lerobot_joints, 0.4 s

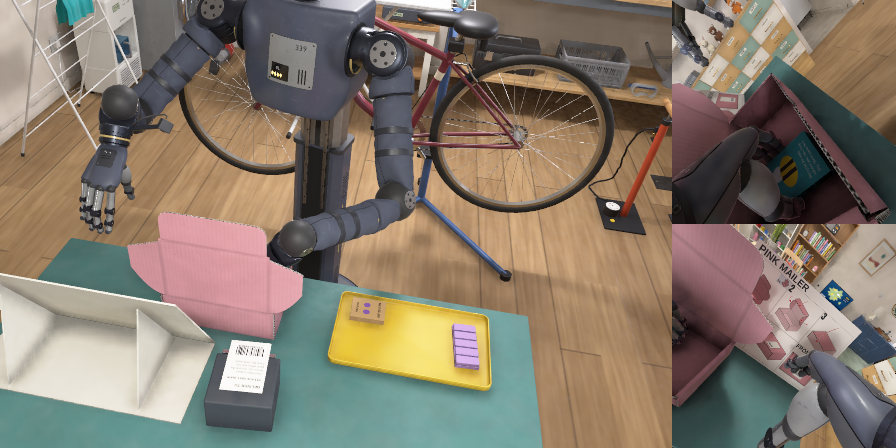R joints 43 24 -30 102 32 -91 22, 597 -151 189, 0 0 -100, 97 24 0, 96, tips 15 -12 123, 21 106 124, 4 106 125, -13 107 122, -28 104 102. L joints 29 22 -27 85 56 -74 -56, 559 129 18, 14 3 -99, -24 97 0, 64, tips 15 -6 124, 20 -85 125, 4 -85 125, -13 -85 122, -27 -82 109. Torso joints 786. Base. Camera 1345 619 969, -74 -28 -62, -41 91 7
{"right_j1.pos": 43.4, "right_j2.pos": 24.5, "right_j3.pos": -30.3, "right_j4.pos": 102.5, "right_j5.pos": 32.1, "right_j6.pos": -90.9, "right_j7.pos": 21.9, "right_grip.pos": 100, "right_thumb_x.pos": 15.0, "right_thumb_y.pos": -12.1, "right_thumb_z.pos": 123.0, "right_index_x.pos": 21.1, "right_index_y.pos": 105.7, "right_index_z.pos": 124.2, "right_middle_x.pos": 4.0, "right_middle_y.pos": 106.4, "right_middle_z.pos": 125.3, "right_ring_x.pos": -12.5, "right_ring_y.pos": 106.8, "right_ring_z.pos": 121.6, "right_little_x.pos": -28.2, "right_little_y.pos": 104.4, "right_little_z.pos": 102.2, "left_j1.pos": 28.9, "left_j2.pos": 21.6, "left_j3.pos": -26.7, "left_j4.pos": 85.0, "left_j5.pos": 56.5, "left_j6.pos": -74.0, "left_j7.pos": -56.3, "left_grip.pos": 67, "left_thumb_x.pos": 15.1, "left_thumb_y.pos": -6.1, "left_thumb_z.pos": 124.4, "left_index_x.pos": 20.5, "left_index_y.pos": -85.1, "left_index_z.pos": 125.1, "left_middle_x.pos": 3.9, "left_middle_y.pos": -85.0, "left_middle_z.pos": 125.4, "left_ring_x.pos": -12.6, "left_ring_y.pos": -84.9, "left_ring_z.pos": 121.6, "left_little_x.pos": -27.5, "left_little_y.pos": -82.0, "left_little_z.pos": 109.5, "t1.pos": 786.1, "forward.pos": 0.0, "left.pos": 0.0, "turn_left.pos": 0.0}

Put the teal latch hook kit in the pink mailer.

{"right_j1.pos": 43.4, "right_j2.pos": 24.5, "right_j3.pos": -30.3, "right_j4.pos": 102.5, "right_j5.pos": 32.1, "right_j6.pos": -90.9, "right_j7.pos": 21.9, "right_grip.pos": 100, "right_thumb_x.pos": 14.9, "right_thumb_y.pos": -12.0, "right_thumb_z.pos": 123.1, "right_index_x.pos": 21.1, "right_index_y.pos": 105.6, "right_index_z.pos": 124.3, "right_middle_x.pos": 3.9, "right_middle_y.pos": 106.3, "right_middle_z.pos": 125.3, "right_ring_x.pos": -12.6, "right_ring_y.pos": 106.7, "right_ring_z.pos": 121.6, "right_little_x.pos": -28.2, "right_little_y.pos": 104.3, "right_little_z.pos": 102.2, "left_j1.pos": 29.0, "left_j2.pos": 21.7, "left_j3.pos": -26.7, "left_j4.pos": 85.7, "left_j5.pos": 56.4, "left_j6.pos": -74.6, "left_j7.pos": -55.6, "left_grip.pos": 70, "left_thumb_x.pos": 15.1, "left_thumb_y.pos": -3.5, "left_thumb_z.pos": 124.3, "left_index_x.pos": 20.3, "left_index_y.pos": -87.4, "left_index_z.pos": 125.1, "left_middle_x.pos": 3.8, "left_middle_y.pos": -87.2, "left_middle_z.pos": 125.3, "left_ring_x.pos": -12.7, "left_ring_y.pos": -87.9, "left_ring_z.pos": 121.6, "left_little_x.pos": -27.5, "left_little_y.pos": -85.0, "left_little_z.pos": 109.5, "t1.pos": 786.0, "forward.pos": 0.1, "left.pos": 0.0, "turn_left.pos": 0.0}
